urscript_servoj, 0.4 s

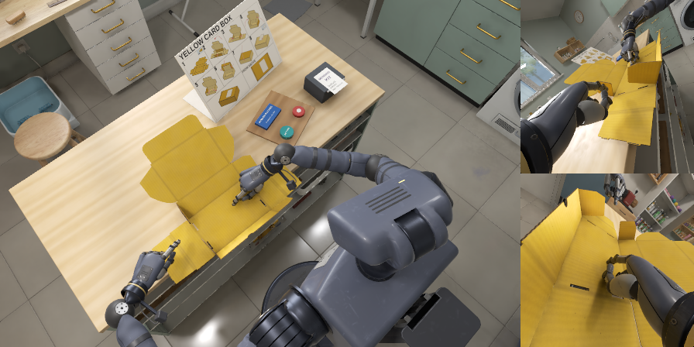R joints 29 27 -46 98 65 -57 -34, 479 -16 857, 5 19 -98, 28 94 20, 0, tips 33 78 94, 29 110 121, 6 40 64, -10 37 58, -22 37 54. L joints -5 54 3 95 114 -62 -75, 458 330 921, 23 -40 -89, -43 78 -46, 0, tips 33 -78 95, 29 -110 122, 6 -40 64, -10 -38 59, -22 -37 55. Torso joints 748. Base. Camera 78 260 2025, 34 -28 -90, -66 -75 -1
servoj([0.5012, 0.4785, -0.7971, 1.7102, 1.1358, -0.9929, -0.5990]) # right
rq_move(255) # right
set_thumb([0.033, 0.078, 0.094]) # right
set_index([0.029, 0.110, 0.121]) # right
set_middle([0.006, 0.040, 0.064]) # right
set_ring([-0.010, 0.037, 0.058]) # right
set_little([-0.022, 0.037, 0.054]) # right
servoj([-0.0866, 0.9433, 0.0536, 1.6633, 1.9923, -1.0845, -1.3080]) # left
rq_move(255) # left
set_thumb([0.033, -0.078, 0.095]) # left
set_index([0.029, -0.110, 0.122]) # left
set_middle([0.006, -0.040, 0.064]) # left
set_ring([-0.010, -0.038, 0.059]) # left
set_little([-0.022, -0.037, 0.055]) # left
set_torso([0.748])
set_base([0.000, 0.000, 0.0000])

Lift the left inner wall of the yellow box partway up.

servoj([0.5109, 0.4695, -0.8220, 1.6898, 1.0932, -1.0201, -0.5777]) # right
set_thumb([0.033, 0.079, 0.094]) # right
set_index([0.027, 0.090, 0.125]) # right
set_middle([0.005, 0.040, 0.064]) # right
servoj([-0.4345, 0.5967, 0.3982, 1.5498, 2.2513, -1.2165, -1.7630]) # left
set_index([0.029, -0.110, 0.121]) # left
set_base([0.000, 0.000, -0.0003])
